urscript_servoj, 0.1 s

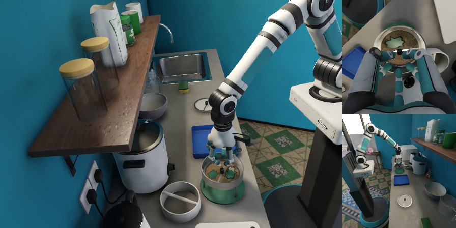R joints -16 26 106 0 47 24, 577 146 160, 0 0 -100, 99 -14 0, 36, tips 0 -27 146, 25 -8 146, 15 21 146, -15 21 146, -25 -8 146. Torso joints 806. Camera 798 820 869, -6 -82 -57, -98 16 -12
servoj([-0.2843, 0.4573, 1.8521, -0.0051, 0.8148, 0.4267])
rq_move(196)
set_thumb([0.000, -0.027, 0.146])
set_index([0.025, -0.008, 0.146])
set_middle([0.015, 0.021, 0.146])
set_ring([-0.015, 0.021, 0.146])
set_little([-0.025, -0.008, 0.146])
set_torso([0.806])

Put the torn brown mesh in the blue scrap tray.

rq_move(198)
set_thumb([0.000, -0.025, 0.147])
set_index([0.024, -0.008, 0.146])
set_middle([0.015, 0.020, 0.146])
set_ring([-0.015, 0.020, 0.146])
set_little([-0.024, -0.008, 0.146])
